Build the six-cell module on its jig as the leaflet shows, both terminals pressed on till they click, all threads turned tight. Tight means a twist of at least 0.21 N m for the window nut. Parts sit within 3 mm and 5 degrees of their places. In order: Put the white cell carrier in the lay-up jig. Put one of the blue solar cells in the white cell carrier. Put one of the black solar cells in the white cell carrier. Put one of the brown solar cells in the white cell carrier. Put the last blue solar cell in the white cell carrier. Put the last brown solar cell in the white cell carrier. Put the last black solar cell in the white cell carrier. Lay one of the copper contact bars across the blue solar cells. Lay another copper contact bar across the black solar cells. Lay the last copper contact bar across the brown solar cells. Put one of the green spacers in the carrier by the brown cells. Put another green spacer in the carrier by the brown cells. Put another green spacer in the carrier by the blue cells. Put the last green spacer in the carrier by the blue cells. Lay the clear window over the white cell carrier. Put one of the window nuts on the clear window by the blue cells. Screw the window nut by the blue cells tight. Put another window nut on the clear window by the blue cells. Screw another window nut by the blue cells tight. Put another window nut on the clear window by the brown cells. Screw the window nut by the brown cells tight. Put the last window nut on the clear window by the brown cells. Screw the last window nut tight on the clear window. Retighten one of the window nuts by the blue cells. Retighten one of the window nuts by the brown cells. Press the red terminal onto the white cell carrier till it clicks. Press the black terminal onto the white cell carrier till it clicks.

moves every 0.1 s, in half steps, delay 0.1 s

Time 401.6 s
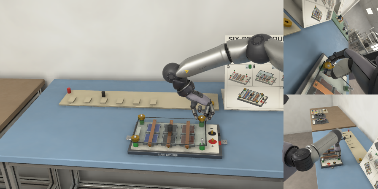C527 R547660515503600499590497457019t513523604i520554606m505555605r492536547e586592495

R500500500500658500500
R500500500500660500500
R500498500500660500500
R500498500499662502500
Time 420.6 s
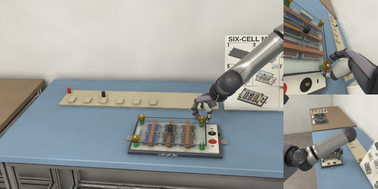C527 R547660514498600503434496575032t513517604i519562605m505561605r492534555e624573502

hold
hold
Rt500504500i500496500m500496500
Ri500495500m500495500
Rt500504500i500495500m500495500
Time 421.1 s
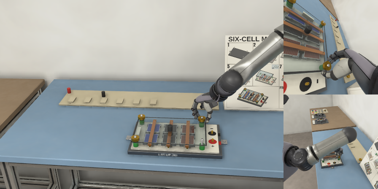C527 R547660515498600503434496575028t513519604i519560605m505559605r492534555e625573502

Rt500504500i500495500m500495500
R498498499500502500500t500499500i500495500m500495500
R498500499500506500500t500501500i500499500m500499500
R499500497500516500500t501509498i500497499m500497498r500500499
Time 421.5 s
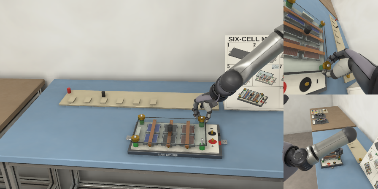C527 R547660515498600503434496575023t512519605i520555606m505554606r492534555e625573502

R499500497500532500500t502518495i499494498m500494497r500500498
R499500497500568500500t502522493i499491497m500491496r500500497
R498498499500604500500i499490497
R497498501500634500500t503521493i499489496m499490496r500500498e396514492
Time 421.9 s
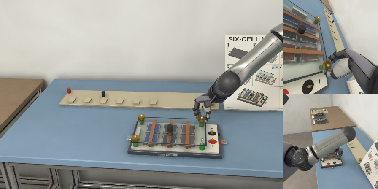C527 R547661515498600503458497591019t511522604i520555605m506554605r492534552e618573502

R497498501500648500500i498490497r500500498
R498498499501652498500t505521493r500500498
R498498499501654498500
R498498499501654498500m500492497r500500498
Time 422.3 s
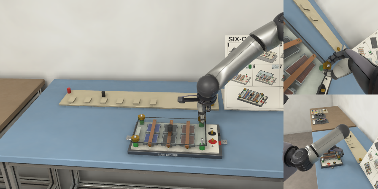C527 R547661515501600502536497593019t511522604i520554605m504553604r492534550e602577499

R498498499501654498500
R498498499501654498500
R497500501501654498500t506522493r500501499
R498500499500654500500
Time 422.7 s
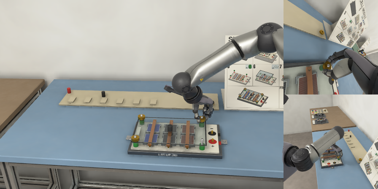C527 R547661515503600501593497537019t511522604i519554605m505553605r492534548e590585497

R499500502500654500500e462554488
R499500502500654500500r500501499
R499500502500654500500
R499500502500654500500
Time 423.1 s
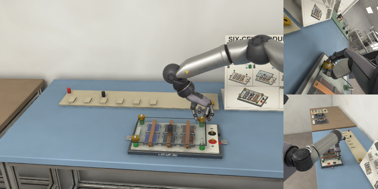C527 R547661514503600499590497457019t512523604i520555605m505554605r492535547e586593495

R501500503498654499500
R502500501498654499500
R503500502498654499500
R503500502498656499500
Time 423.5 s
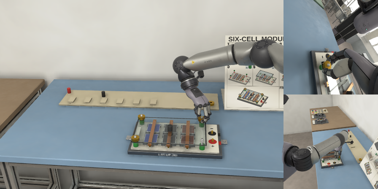C527 R547661514501600497531497405019t512523604i520555605m505554605r492536547e595596500

R502498501499654502500
R503498499499638502500
R503498499499618502500t504520493i498488496r500501499
R501498498497592501500
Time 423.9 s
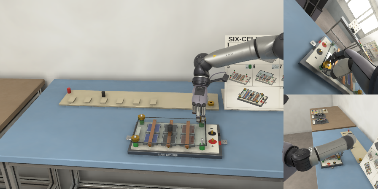C527 R547661515499600498457497410019t513523604i520555605m505554605r492536547e615592505

R501498498497570501500
R501498498499546502500
hold
hold
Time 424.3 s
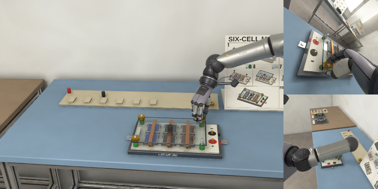C527 R547661515498600497432496427019t512523604i519555605m505554605r492537546e623590506

hold
hold
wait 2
R501498498500492500500t503516495i499491497m500493497
R501498498500482500500t501505499i500497499m500498499
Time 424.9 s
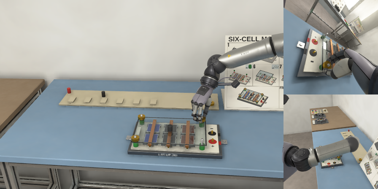C527 R547661515497600497431496428019t512523604i519555605m505554605r492537546e624590506

R501498498500460500500t500499500i500501500m500501500
R499498497500434500500t500498500i500502500m500502500
R499500497501402498500t500497500i500502500m500503500
R499500497501374498500t500495500i500503500m500503500
